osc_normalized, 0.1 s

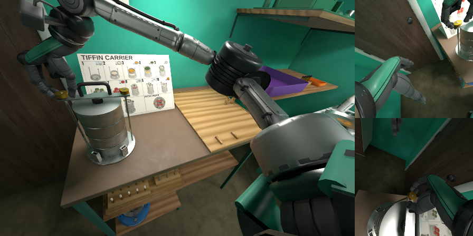R 575 11 247, -1 1 -100, 54 84 0, 29, tips 15 25 124, 24 69 125, 6 69 125, -10 40 64, -22 40 56. L 459 244 281, 0 0 -100, -100 0 0, 96, tips 15 12 123, 21 -106 124, 4 -106 125, -13 -107 122, -28 -104 102. Base. Head -35 29. Camera 164 -53 438, 60 -50 -63, -56 -82 12

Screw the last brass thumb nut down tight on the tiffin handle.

[0.000, 0.000, 0.000, 0.000, 0.000, 0.000, 0.39, 0.000, 0.000, 0.000, 0.000, 0.000, 0.000, 0.000, 0.000, 0.000, 0.000, -0.002, 0.010, 0.000, 0.000, 0.000, 0.000, 0.000, 0.000, 0.000, 0.000, 0.000, -1.00, 0.000, 0.000, 0.000, 0.000, 0.000, 0.000, 0.000, 0.000, 0.000, 0.000, 0.000, 0.000, 0.000, 0.000, 0.000, 0.000, 0.000, 0.000, 0.000, 0.000]
